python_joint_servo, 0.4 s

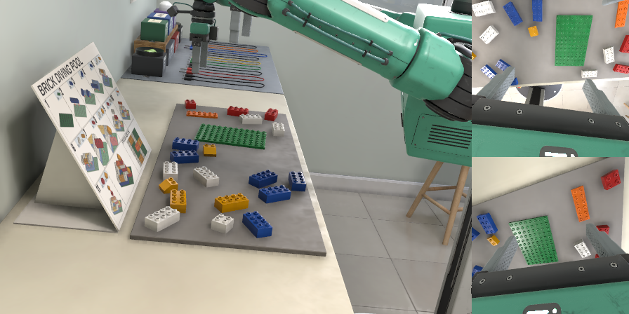R joints 96 32 -90 75 97 -93 36, 699 -192 181, -3 7 -100, 13 -99 -7, 110. L joints 109 11 -87 86 -72 98 -104, 554 -41 309, 0 0 -100, 0 -100 0, 110. Torso joints 588. Base. Camera 239 1287 523, 20 -91 -37, -96 -25 10
right.servo_j([1.667, 0.557, -1.562, 1.315, 1.701, -1.624, 0.631])
right.gripper.move(0.110)
left.servo_j([1.909, 0.199, -1.512, 1.498, -1.249, 1.716, -1.810])
left.gripper.move(0.110)
torso.move(0.588)
base.move(0.000, 0.000, 0.000)

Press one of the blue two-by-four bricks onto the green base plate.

right.servo_j([1.731, 0.493, -1.646, 1.292, 1.703, -1.609, 0.647])
left.servo_j([1.908, 0.199, -1.513, 1.499, -1.250, 1.714, -1.809])
